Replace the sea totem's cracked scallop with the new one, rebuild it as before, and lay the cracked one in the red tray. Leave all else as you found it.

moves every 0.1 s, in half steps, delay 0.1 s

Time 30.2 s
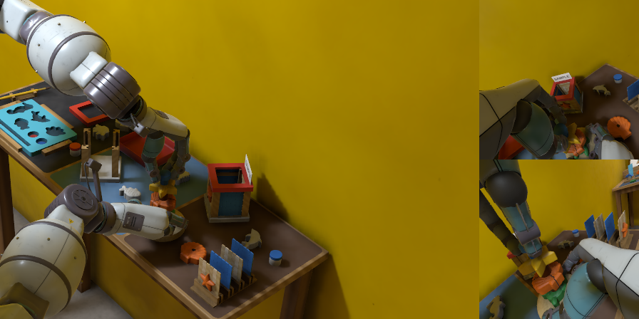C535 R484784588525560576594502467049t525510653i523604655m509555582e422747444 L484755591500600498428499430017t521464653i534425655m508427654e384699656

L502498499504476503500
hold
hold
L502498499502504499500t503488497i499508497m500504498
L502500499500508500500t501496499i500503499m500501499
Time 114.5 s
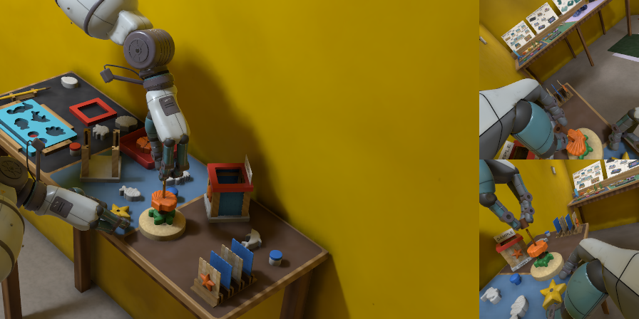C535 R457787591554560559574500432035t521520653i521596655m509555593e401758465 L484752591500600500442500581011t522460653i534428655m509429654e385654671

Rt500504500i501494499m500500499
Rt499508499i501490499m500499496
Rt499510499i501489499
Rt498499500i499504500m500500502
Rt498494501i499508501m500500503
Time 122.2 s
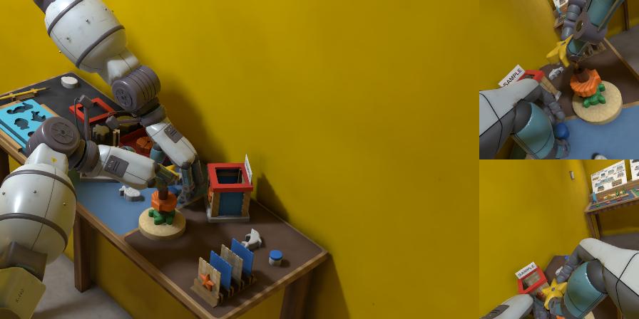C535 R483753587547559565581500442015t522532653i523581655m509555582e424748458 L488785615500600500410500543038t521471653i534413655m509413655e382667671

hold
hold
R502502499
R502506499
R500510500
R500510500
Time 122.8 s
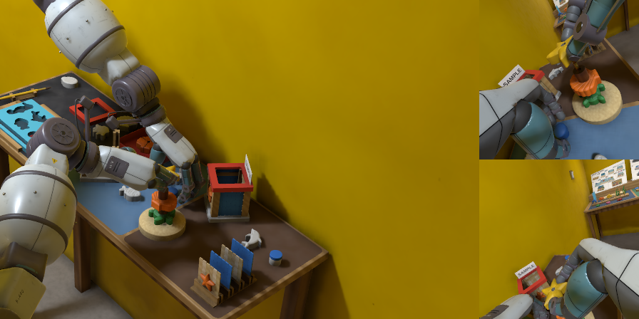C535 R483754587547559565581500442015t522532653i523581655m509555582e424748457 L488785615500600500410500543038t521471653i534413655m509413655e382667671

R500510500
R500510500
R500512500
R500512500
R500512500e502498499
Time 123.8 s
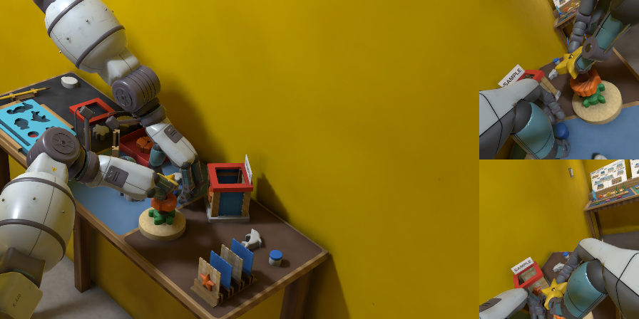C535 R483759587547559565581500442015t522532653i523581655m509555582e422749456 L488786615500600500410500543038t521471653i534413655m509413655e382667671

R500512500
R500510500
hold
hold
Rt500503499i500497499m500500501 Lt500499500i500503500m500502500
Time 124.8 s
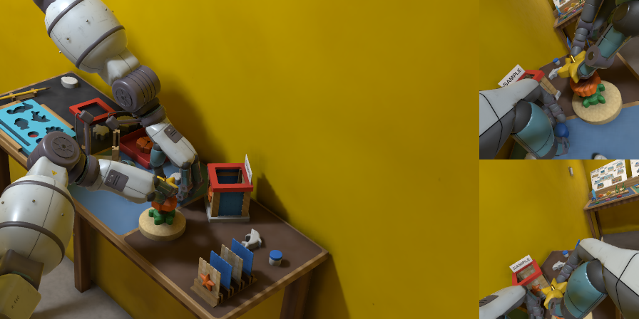C535 R483762587547559565581500442017t522531653i523582655m509555581e421749456 L488785615500600500410500543026t522466653i534421655m509419655e382667671

Rt500497500i499503500 Lt500496500i500507500m500505500
Rt500493500i499508500m500500504 Lt500501500i500501499m500505500
Rt500491500i499510500m500500507 Lm500505500
Rt500489500i499512500m499500507 Lm500505500
Rt500489500i500511500m499500506 Lt500496499i499503499m500501499
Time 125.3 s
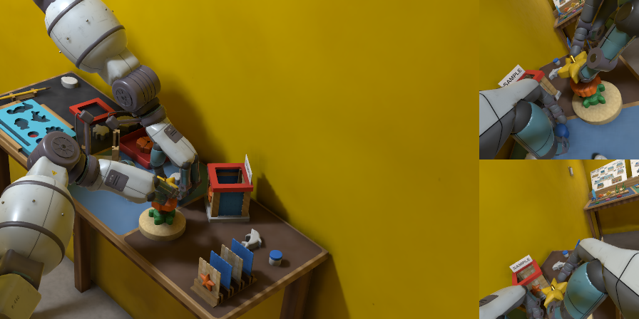C535 R483762587547559565581500442030t522523653i522592655m509555587e421749456 L488785615500600500410500543021t521467653i534424654m509427655e382667671

Rt500489500i500511500m500500504 Lt500491498i499504499m500501498
Rt500493500m500500503 Lt501490498i499505499m500501498
Rt500497500
Lm499503499
hold
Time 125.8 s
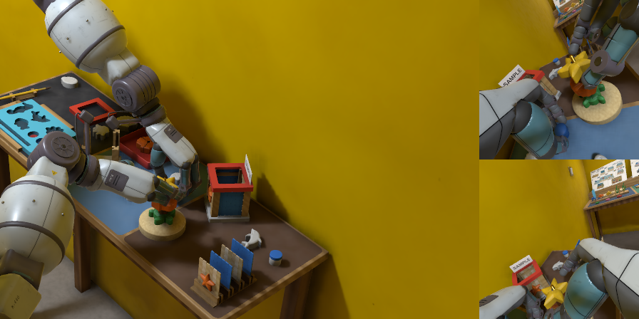C535 R483762587547559565581500442048t522511653i522604655m508555592e421749456 L488785615500600500410500543018t521464653i534424655m509427654e382667671

R499498498
R497488495
R492476488e505496493
R481466472e503496476
R471470457500496500500e499494454 L500496500i499506499m500501500
R481510458500486500500e500488430 L500482500
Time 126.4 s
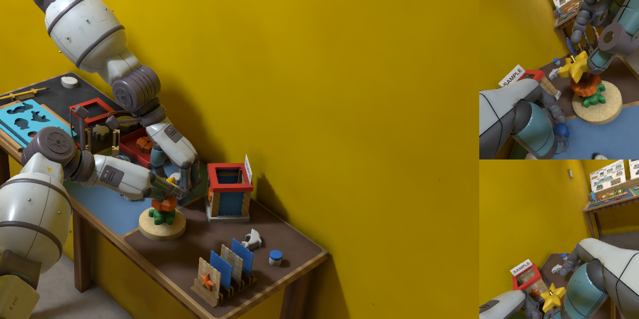C535 R480756583547559566581500442048t522511653i522604655m508555592e422749454 L488785616500600500410500543018t521464653i534424655m508428654e382667671

R500550473501474502500e509480421 L501462497500502500500
R515576486501468502500e515474425 L504440491500508500500e504456507
R520580494501468502500e517472437 L509424482501514502500e509444504
R519564497501474502500e517476458 L520410469500524500500
R513546498501482502500e513484473 L522408455499532503500t501491498m500502499
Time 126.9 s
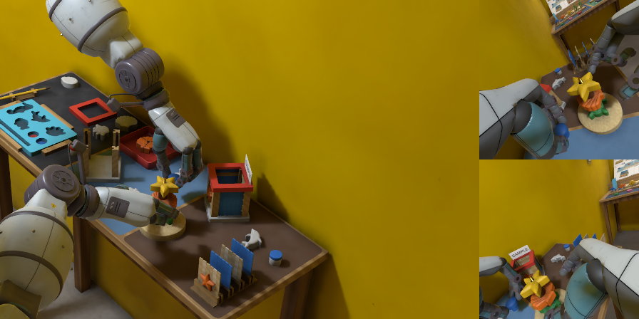C535 R480770579530560574592501461048t522511653i522604655m508555592e424744437 L490771613501600501413500549018t521464653i534424655m508427654e382659672

R506524499501490502500e506492486 L523412448499536503500t501490498i499507497
R504508500 L520412447498538501500m500503499
L504426446498538501500
L483450446498534501500
L474474453500526500500m500502499
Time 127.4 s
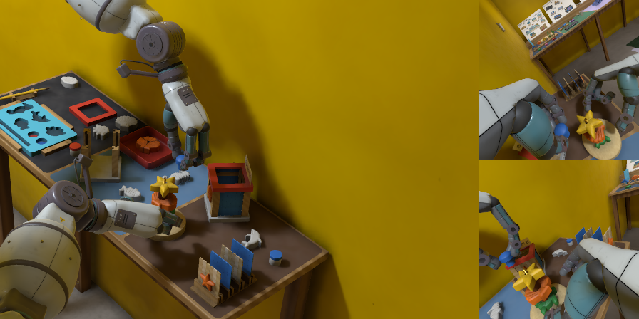C535 R481775578525560576594502467048t522511653i522604655m508555592e425742433 L493751600500600500433500574017t521464653i534425654m509428654e386652670

R500498500 L476488467500518500500
L484496481
L495500494499504503500
hold
hold
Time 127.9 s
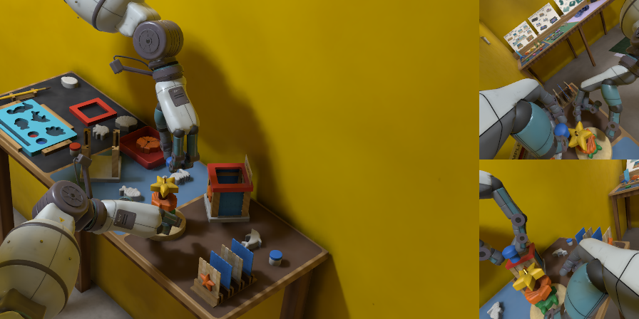C535 R481774578525559576594502467048t522511653i522604655m508555592e425742433 L489748594500600500442500581017t521464653i534425654m509428654e386653670

hold
hold
R503510514 L490502494
R507520528 L482504487e496490505
R510530537497500499500 L479510486
R514532540 L486514491
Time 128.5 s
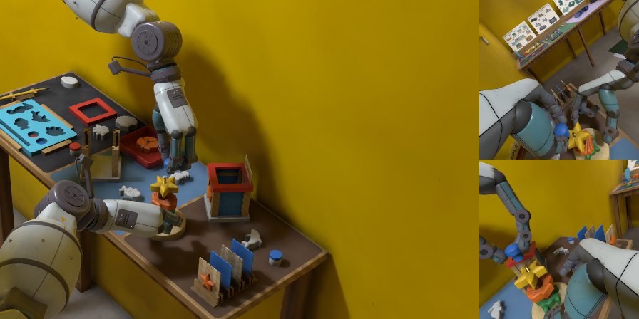C535 R482776581525559576594502467048t522511653i522604655m508555592e425743436 L487749592499600500442500581017t521464653i534425654m509428654e386652670

R512528537e504506538 L493512495499500498500
R509520527
R506510512
hold
hold
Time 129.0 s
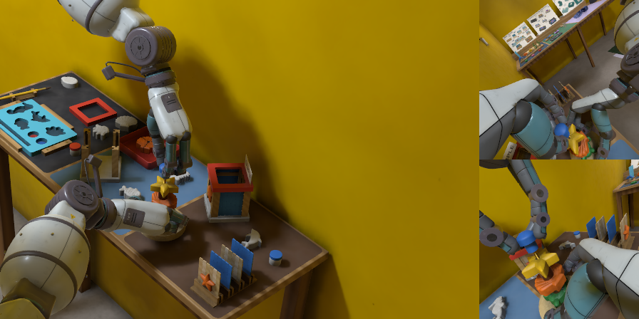C535 R485782589525560576594501467048t522511653i522604655m508555592e426745444 L485751591500600500442501581017t521464653i534425654m509428654e386653671

R500500500
hold
R500506500
R500508500
R500508500 Li498508498m500501500
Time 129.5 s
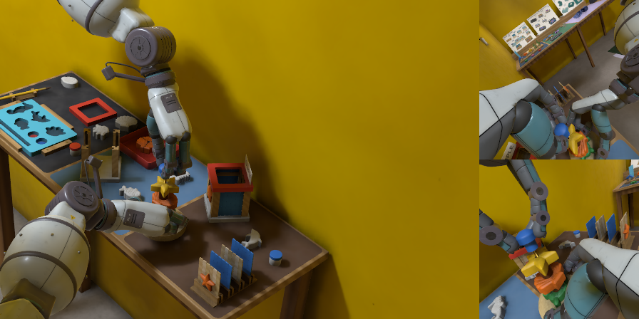C535 R485783589525560576594501467048t522511653i522604655m508555592e425745444 L485751591500600500442501581017t521464653i534425654m509428654e386653671

Ri499500500
Rt498501500
L501500502t502492498i499507498
R500506500t497501500 Lt502493499m500501500
R500508500
R500510500t497501500 Li499506498
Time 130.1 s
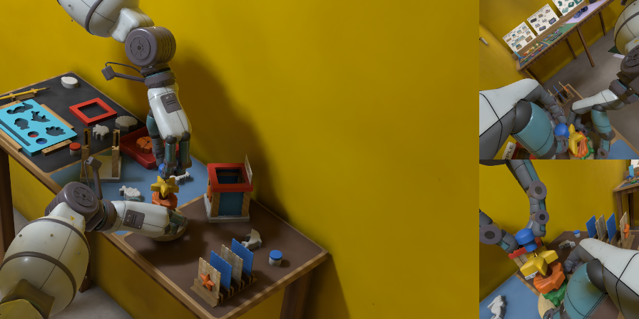C535 R484783589526560576594501467049t523511653i522605655m508555592e425745445 L485751591500600500442501581018t521464653i534425655m509427654e385653671

R499510498t496502500
R499512498 L503502501
Ri499498500 L504506503
Rt497504500i499497500 L504508503
Rt498507500i500494500m500500498 L503510501
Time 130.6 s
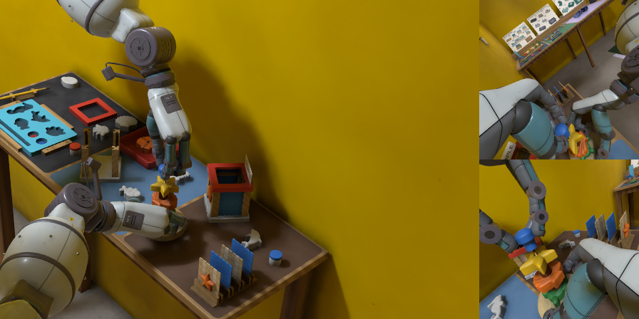C535 R484784589526560576594501467049t523511653i522606655m508555592e425745445 L485751591500600500442501581018t521464653i534425655m509427654e386653671

Rm500499496 L503508501
L503510501
Rm500500496 L503508501
L500508500
R501512502
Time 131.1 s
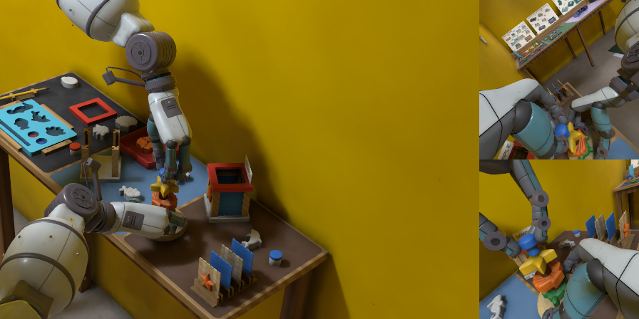C535 R484784589526560576594501467048t524511653i523606655m508554588e425745444 L486754591500600500442501581018t521464653i534425655m509427654e386655670

Rm500500498 Lt501491498i499506498
L503502501t502490497i499507498
hold
hold
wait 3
L500500500501516502500t502487497i498508497m500503499
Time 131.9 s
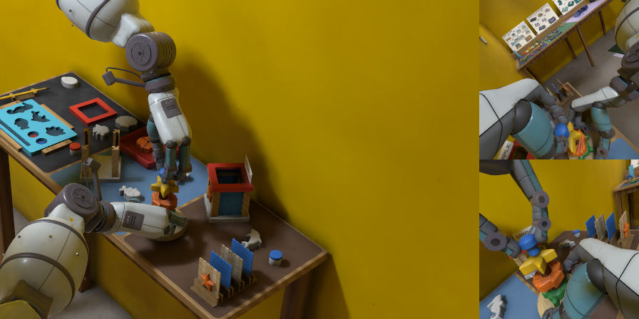C535 R484784589526560576594501467049t524511653i523606655m508554585e425745445 L486754591500600499442501581018t520464653i534425655m509427654e386655670

L500500500503534501500t503484496i498510497m500504498
L502502499503554501500t502487497i498509497m500503498
L503502501500570500500t503485496i498510497m500504498e537536472
L503502501500584500500t503484496
L502502499501592502500
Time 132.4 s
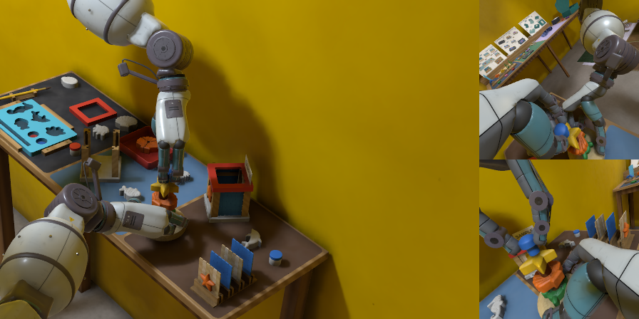C535 R484784589526560576594501467049t524511653i523606655m508554585e425745445 L485754591501600500481500598017t521464653i533425655m509428654e390662667

L502502499501596502500e579516439
L502504499501596502500
L503504501503596501500e581496431
L501504502505596502500
L501504502505596502500e573488431
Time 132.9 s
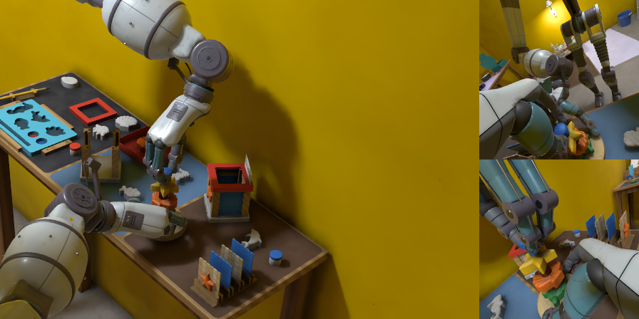C535 R484784589526560576594501467049t524511653i523606655m508554585e425745445 L485754590501600498561501579017t521463653i533424655m509428654e407666653

L501504502505594502500
R500514500 L501504502503582501500e548484448
L501502502503564501500t501485496i499512496
L502502504504536500500
hold
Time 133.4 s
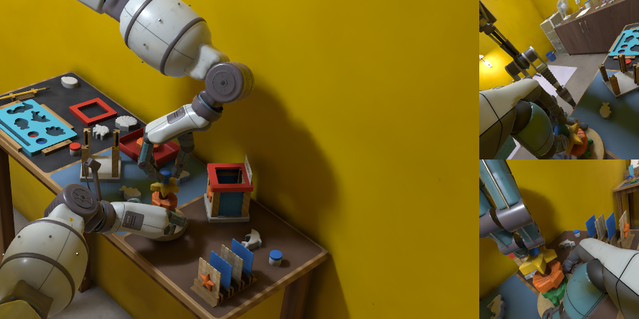C535 R484784589526560576594501467049t525511653i523606655m508554585e425745445 L485754590500600499598501521017t521463653i534425655m509428654e420663639

hold
L504502503500498500500t502489497i498508497m500503499
L504502503500492500500t501496499i499503499m500501500
R502512499 L504502503500482500500t500501500i500499500m500499500
L504502503502472499500
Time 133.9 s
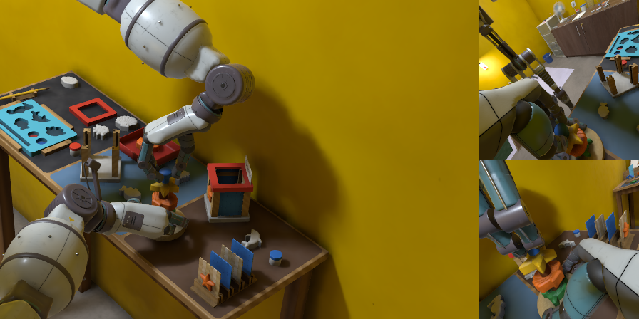C535 R484784589526560576594501467049t525511653i523606655m508554585e425745445 L485754590500600500597500522018t520464653i534424655m509427654e421663638

L504502503500456500500t500501500i500499500m500499500e481504523
R500514500 L503502501500440500500
L504502503500422500500t501503500i500497500m500498500e455510548
L502502504499410498500t501506500i500493500m500492500
L502502504497406499500t501504500i499492499m500490499e431506567
